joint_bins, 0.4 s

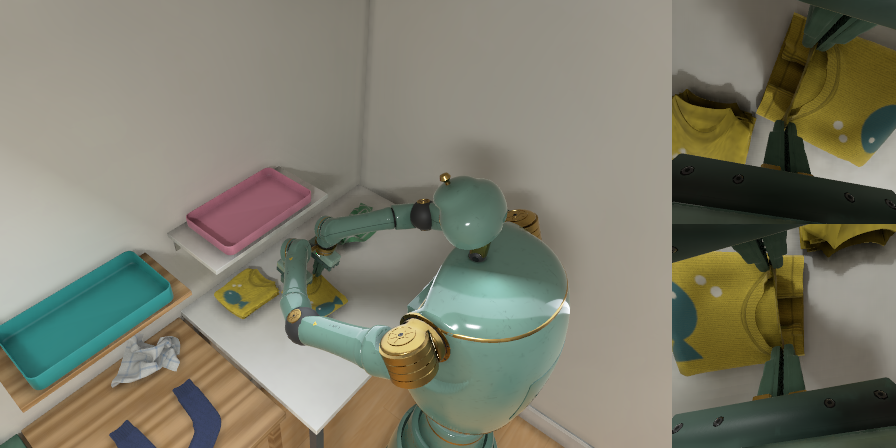R joints 72 11 -80 63 85 -87 -12, 591 -51 844, 19 8 -98, 98 -1 19, 3. L joints 69 8 -72 58 82 -90 -17, 600 51 843, 19 -8 -98, -98 1 -19, 2. Torso joints 336. Base. Camera -206 790 2106, 48 -56 -67, -75 -66 1

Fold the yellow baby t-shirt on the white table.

126 126 128 121 126 132 122 14 128 122 129 114 125 135 119 0 128 128 128 128
